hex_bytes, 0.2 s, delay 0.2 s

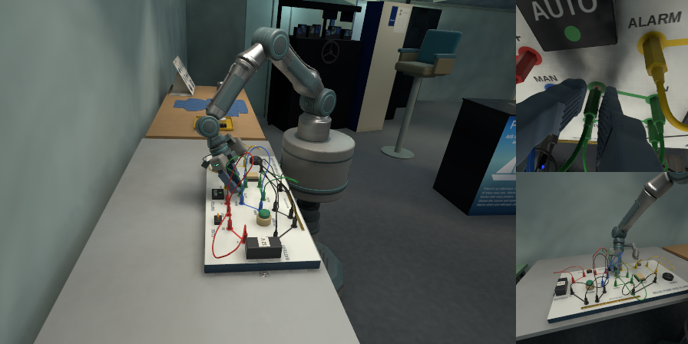R -29 571 1029, 48 87 -12, 30 -4 95, 18. Base. Camera 629, 3 44 90, 100 -7 0

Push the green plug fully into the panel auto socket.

7C67E37B882B92A7F4CE0800800800
